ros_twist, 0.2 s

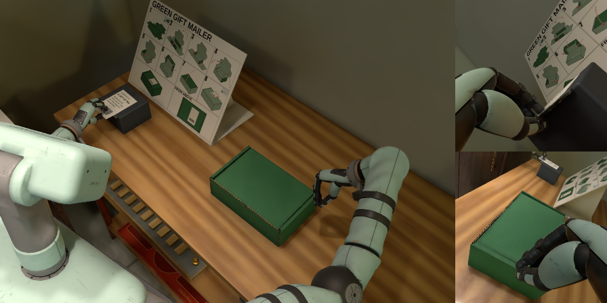R 550 -231 969, -33 5 -94, 21 98 -2, 0, tips 12 35 104, 18 42 105, 3 41 105. L 517 473 897, 75 15 -64, -63 -13 -77, 4, tips 13 -33 104, 18 -49 106, 4 -51 105. Base. Camera -62 -415 1865, 52 38 -76, 58 -81 -1

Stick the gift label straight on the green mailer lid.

right_twist: {linear: {x: 0.000, y: 0.000, z: 0.000}, angular: {x: 0.00, y: 0.00, z: 0.00}}
right_gripper: {position: 0.000}
right_thumb: {thumb_x: 0.000, thumb_y: 0.000, thumb_z: 0.000}
right_index: {index_x: 0.000, index_y: 0.000, index_z: 0.000}
right_middle: {middle_x: 0.000, middle_y: 0.000, middle_z: 0.000}
left_twist: {linear: {x: -0.020, y: -0.005, z: 0.055}, angular: {x: 0.00, y: 0.00, z: 0.00}}
left_gripper: {position: 0.000}
left_thumb: {thumb_x: 0.004, thumb_y: -0.011, thumb_z: -0.005}
left_index: {index_x: -0.002, index_y: 0.006, index_z: 0.000}
left_middle: {middle_x: 0.000, middle_y: 0.006, middle_z: -0.003}
cmd_vel: {linear: {x: 0.000, y: 0.000}, angular: {z: 0.00}}
